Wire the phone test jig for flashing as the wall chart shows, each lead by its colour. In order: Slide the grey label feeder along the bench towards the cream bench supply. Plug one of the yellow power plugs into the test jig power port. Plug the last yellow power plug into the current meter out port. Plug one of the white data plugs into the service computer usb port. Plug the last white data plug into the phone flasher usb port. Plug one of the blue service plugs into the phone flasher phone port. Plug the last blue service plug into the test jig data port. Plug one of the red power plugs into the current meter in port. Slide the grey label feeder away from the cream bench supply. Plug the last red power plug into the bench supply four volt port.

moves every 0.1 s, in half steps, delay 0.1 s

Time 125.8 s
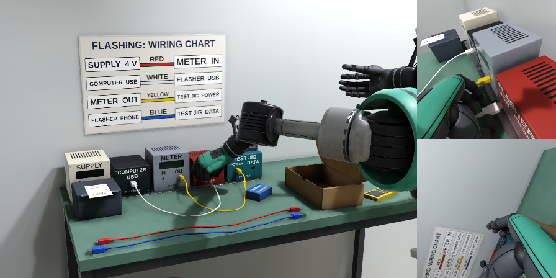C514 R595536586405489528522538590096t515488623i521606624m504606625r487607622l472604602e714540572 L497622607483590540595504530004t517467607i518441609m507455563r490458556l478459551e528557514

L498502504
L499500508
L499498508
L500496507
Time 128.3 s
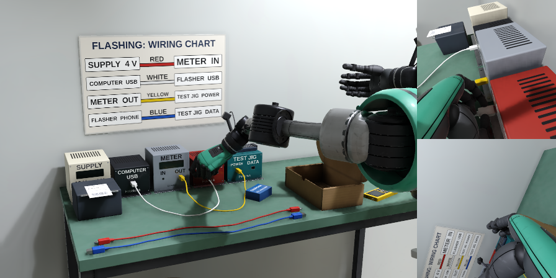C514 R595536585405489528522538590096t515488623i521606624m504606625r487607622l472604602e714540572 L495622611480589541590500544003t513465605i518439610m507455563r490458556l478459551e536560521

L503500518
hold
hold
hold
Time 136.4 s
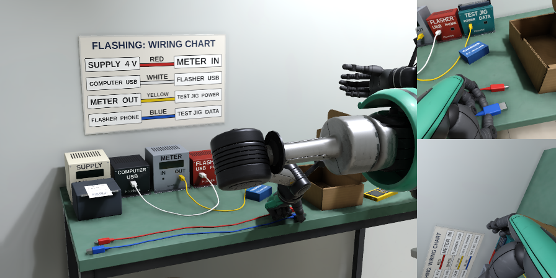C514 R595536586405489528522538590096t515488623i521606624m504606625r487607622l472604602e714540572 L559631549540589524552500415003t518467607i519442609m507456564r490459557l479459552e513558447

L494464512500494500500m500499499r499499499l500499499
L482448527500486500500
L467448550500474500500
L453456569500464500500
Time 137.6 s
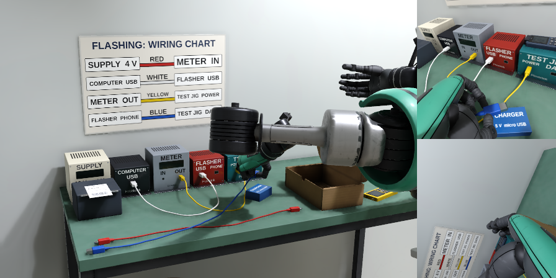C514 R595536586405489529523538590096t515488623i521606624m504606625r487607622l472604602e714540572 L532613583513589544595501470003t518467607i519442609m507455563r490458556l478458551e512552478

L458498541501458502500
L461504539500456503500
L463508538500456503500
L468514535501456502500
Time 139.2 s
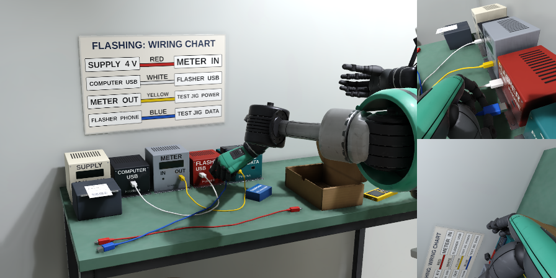C514 R595536586405489528522538590096t515488623i521606624m504606625r487607622l472604602e714540572 L510623609478589541591503541003t518467607i519442609m507455563r490458556l478458551e533559518

L493504515
L495500511
L497496509
L500496507
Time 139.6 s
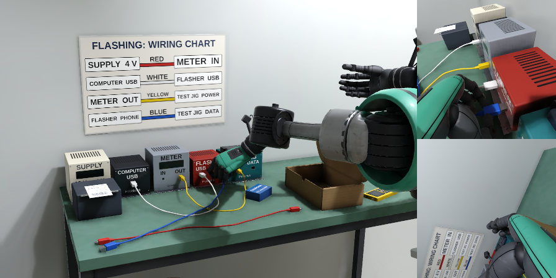C514 R595536586405489528522538590096t515488623i521606624m504606625r487607622l472604602e714540572 L509623612477588541590504543003t518467607i519442609m507455563r490458556l478458551e536561521

L499496506
Li506524480r500499499
hold
hold
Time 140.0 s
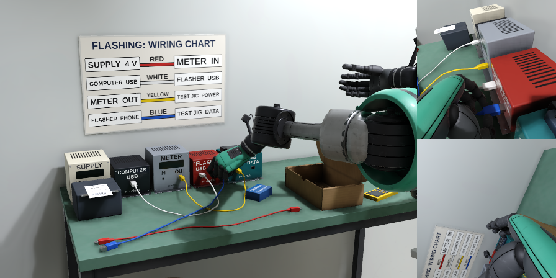C514 R595536585405489528522538590096t515488623i521606624m504606625r487607622l472604602e714540572 L509623612477588541590503543003t517467607i518442609m507455563r490458556l478458551e537561522

L501496512500494500500
L499496520500488500500
L499496523500490500500
L499496523503494500500
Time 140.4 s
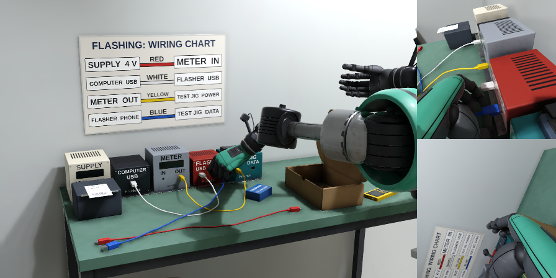C514 R595536585405489528522538590096t515488623i521606624m504606625r487607622l472604602e714540572 L508623614475589539588504548003t515466607i518441609m507455563r490457556l478458550e541562525

L498498518503496500500
hold
hold
Lt508477485
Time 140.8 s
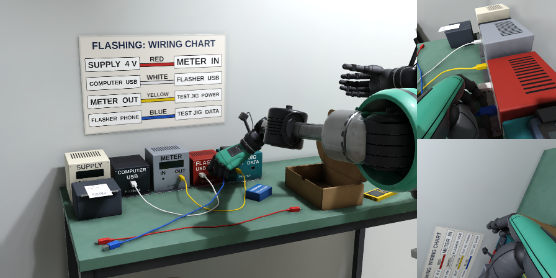C514 R595536585405489528522538590096t515488623i521606624m504606625r487607622l472604602e714540572 L508623616474588539586503551003t513466606i518441609m507455563r490457556l478458550e545563527

hold
hold
L502498503t505487493i503514491
L501498502t500499500i500501500
L501498502t500501500i500499500
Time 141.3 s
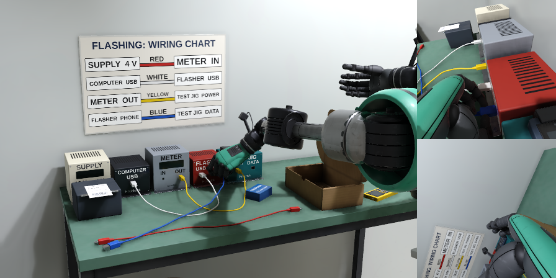C514 R595536585405489528522538590096t515488623i521606624m504606625r487607622l472604602e714540572 L508623616474588540586503550003t513466606i518441609m507455563r490457556l478458550e545563527

Lt499502500i499498500
Lt500503500i500498499
L502498499t500503500i500498499
L502490496i500497500
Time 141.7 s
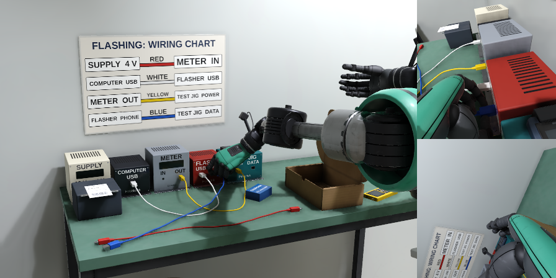C514 R595536586405489528522538590096t515488623i521606624m504606625r487607622l472604602e714540572 L508622616474588540587503550006t512468606i518438609m507455563r490457556l478458550e545562527

L501478492
L500466478m500500501r500500501
L497458461499498498500t503500500i500500499m500501505r500501502l500501501
L487468436499494498500t504500500m500502507r500502506l501502505
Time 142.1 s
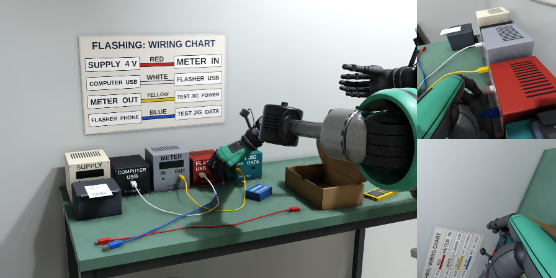C514 R595536586405489528522538590096t515488623i521606624m504606625r487607622l472604602e714540572 L508618614474588540587503550009t512470606i518435609m507455563r490457556l478458550e541560525

L479482414499494498500t504500500i500501499m500502508r500501504l501503505
L475490405500492497500m499500506r500501506l501501506
L474490403500492497500r500501505
L474490403499492498500t501500500m500499502l500500503
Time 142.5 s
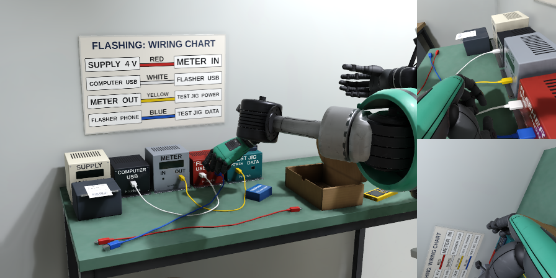C514 R595536586405489528522538590096t515488623i521606624m504606625r487607622l472604602e714540572 L505613597473588539584502554008t517470606i518436608m507457572r490459561l479461556e526555511

L474490403499492498500r500500502
L474492403499492498500m500500501r500500501l500500501
L474490403499492498500l500500501
L475490408500492497500
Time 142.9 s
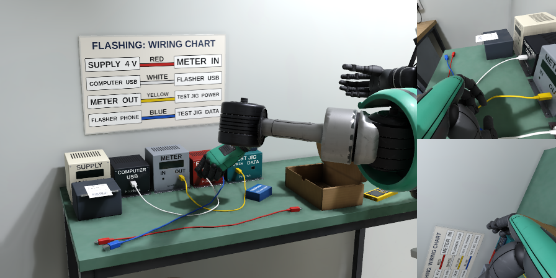C514 R595536586405489528522538590096t515488623i521606624m504606625r487607622l472604602e714540572 L499611576472588538581501558008t517470606i518436608m506456574r490460565l478461559e516553493

L479492417499494498500e481492423
L485494440499496498500
L492496464499496498500
L496498483
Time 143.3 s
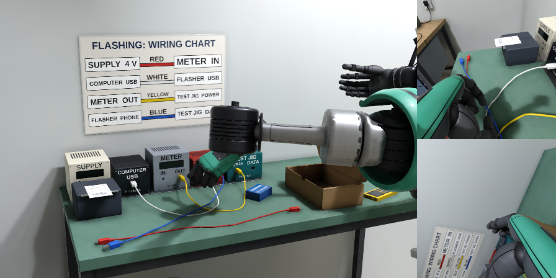C514 R595536585405489528522538590096t515488623i521606624m504606625r487607622l472604602e714540572 L495609559471588537579500562008t517470606i518436608m506456574r490460566l478461559e511552477

hold
hold
L500500500
B500501500
B504509500
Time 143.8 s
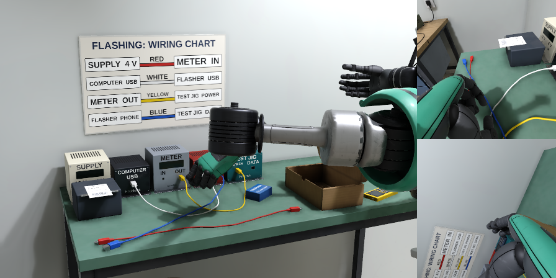C514 R595536586405489528522538590096t515488623i521606624m504606625r487607622l472604602e714540572 L494609557471589536578500563008t517470606i518436608m506456574r490460566l478461559e511552475

B511522500
B518534500
B520539500
B519537500
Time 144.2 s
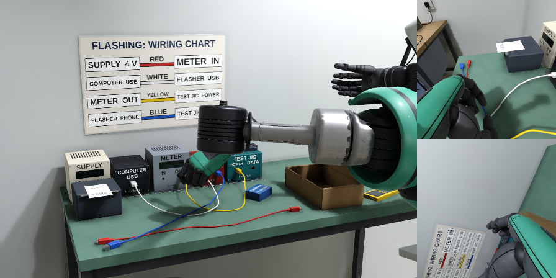C514 R587536586405489528522538590096t515488623i521606624m504606625r487607622l472604602e704540573 L486608558471588536578500563008t517470606i518436608m506456574r490460566l478461559e502552476

B514526500
B506512500
hold
hold
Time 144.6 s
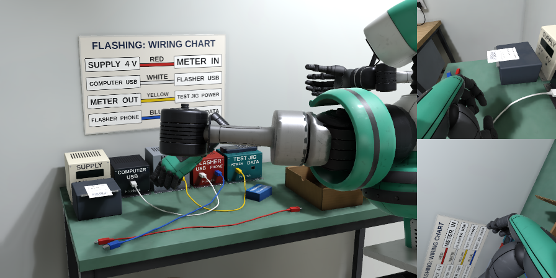C514 R571537588405490528523538590096t515488623i521606624m504606625r487607622l472604602e691540575 L471610560472589536578499563008t517470606i518436608m506456574r490460566l478461559e489552477

hold
L493504500500500500500
L496504501
hold
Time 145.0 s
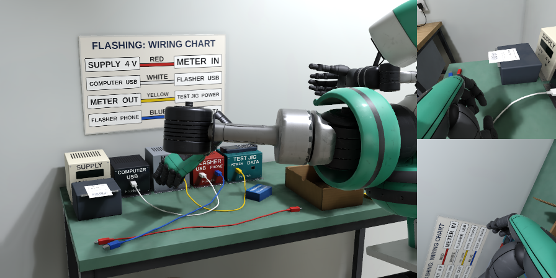C514 R573536588405489528522538590096t515488623i521606624m504606625r487607622l472604602e691540574 L472609559471589536578500563008t517470606i518436608m506456574r490460566l478461559e489552477

L504496499
hold
hold
L494502492500498500500t500503500i500498499
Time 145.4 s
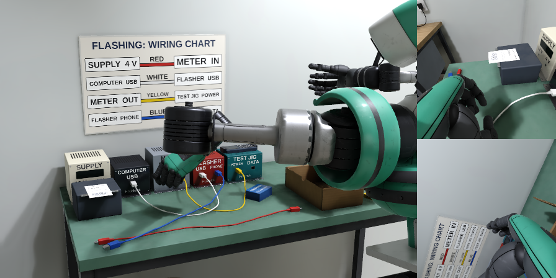C514 R573536588405489528522538590096t515488623i521606624m504606625r487607622l472604602e691540574 L472609559471589536578500563008t517470606i518436608m506456574r490460566l478461559e489552477

L489504484500494500500t499508501i499492499
L481506472500488500500t498513501i498487500
L474506462500484500500t497514506i497484507
L470508457500482500500t497516512i498483515
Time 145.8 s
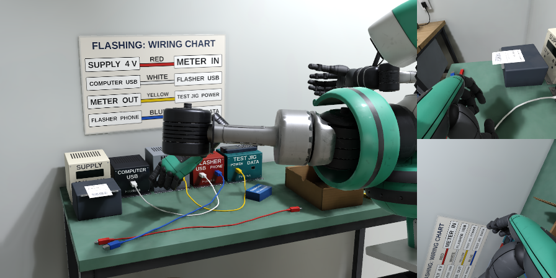C514 R573536588405489528522538590096t515488623i521606624m504606625r487607622l472604602e691540574 L470610556469589535575500566019t517477607i517429608m506456574r490460566l478461559e489552475

L470508457500482500500t499515516i499486516
L471508459500482500500t501512512
L470508457500482500500t502505505i500497503
L470510457500482500500t500502501
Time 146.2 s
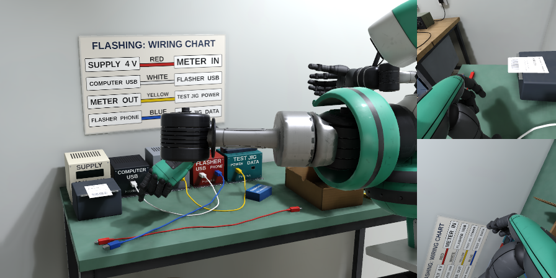C514 R573536588405489528522538590096t515488623i521606624m504606625r487607622l472604602e691540574 L463612547465589530565500576048t515496623i515409625m506456574r490460566l478461559e488554470

L470510457500484500500t500501500i500499500
L470508457500484500500t500501500
L470508460500482500500
L469508458500482500500
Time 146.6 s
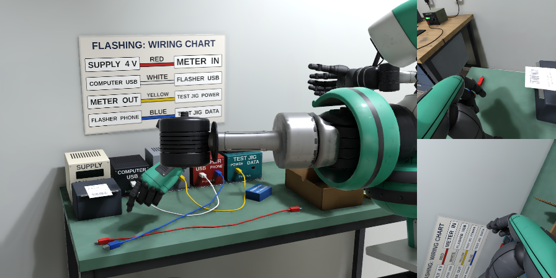C514 R573536588405489528522538590096t515488623i521606624m504606625r487607622l472604602e691540574 L456614537461589526555500583051t515498625i515408625m506456574r490460566l478461559e488555464

L470508457498482501500t499500500
L470508457498482501500
L471508459500484500500
L473508461500484500500
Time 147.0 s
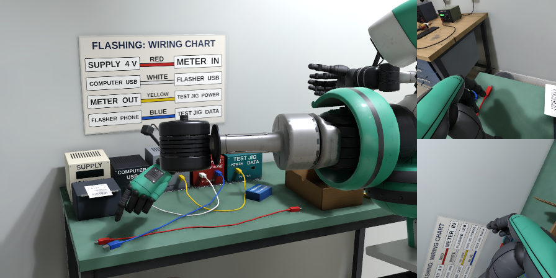C514 R573536588405489528522538590096t515488623i521606624m504606625r487607622l472604602e691540574 L449616528458588520543500590051t515498624i515408625m506456574r490460566l478461559e489555460

L476508466500486500500
L483506475500490500500
L489502484500492500500
L494500492
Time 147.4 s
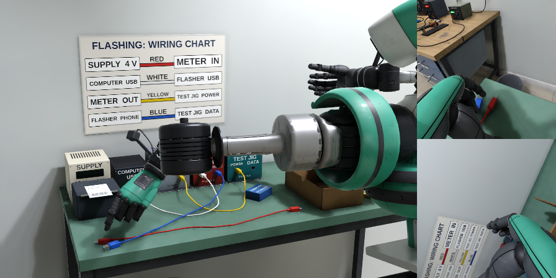C514 R573536588405489528522538590096t515488623i521606624m504606625r487607622l472604602e691540574 L444618520456589516534500594051t515498624i515408625m506456574r490460566l478461559e489556457

hold
hold
L498514501
L495528503501502502500
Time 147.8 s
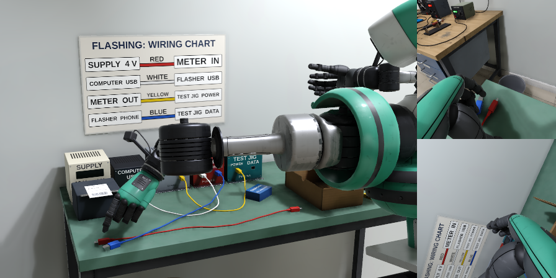C514 R573536588405489528522538590096t515488623i521606624m504606625r487607622l472604602e691540574 L443618519456589515532500595051t515498624i515408625m506456574r490460566l478461559e489556457

L495534503
L497532502
L497524507
L498516514
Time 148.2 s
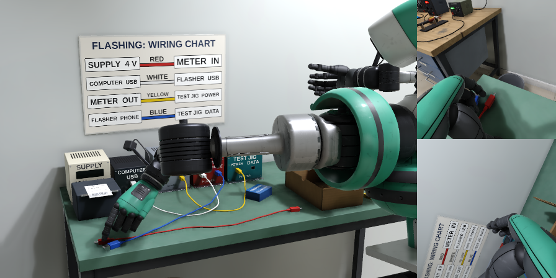C514 R573536588405489528522538590096t515488623i521606624m504606625r487607622l472604602e691540574 L442625520455588516533500594051t515498624i515408625m506456574r490460566l478461559e489557459

L496508522
L495502528e497494531
L495500531
L495500531
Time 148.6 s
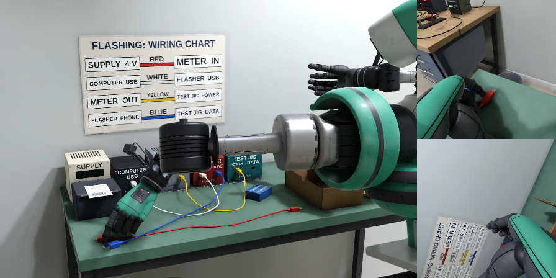C514 R573536588405489528522538590096t515488623i521606624m504606625r487607622l472604602e691540574 L441627524456588516533500594051t515498624i515408625m506456574r490460566l478461559e488557465

L496500525
L497498519
hold
L500500503
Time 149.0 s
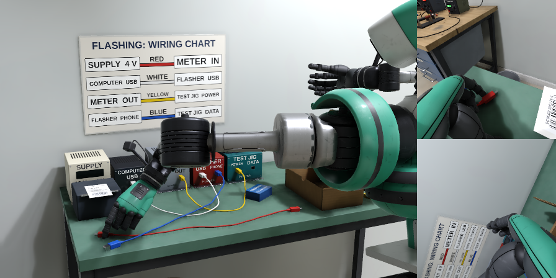C514 R573536588405489528522538590096t515488623i521606624m504606625r487607622l472604602e691541575 L440627530456588516533500594051t515498624i515408625m506456574r490460566l478461559e488557471

hold
hold
L500482497t500497498i500506494
L503468491500498500500t501493493i501511486
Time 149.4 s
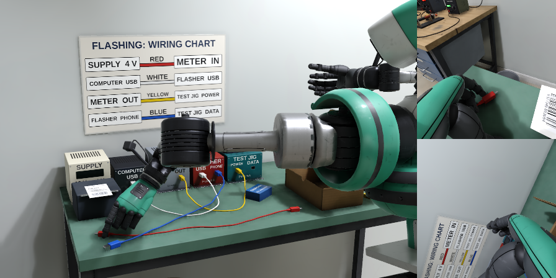C514 R573536588405489528522538590096t515488623i521606624m504606625r487607622l472604602e691541575 L440627530456588516533500594051t515498624i515408625m506456574r490460566l478461559e488557471

L507472485500486500500t501488485i501512483
L507484483500472500500t501490484i502510488
L507492483500466500500t501490489i502510495
L507498483500464500500t501489495i501510499
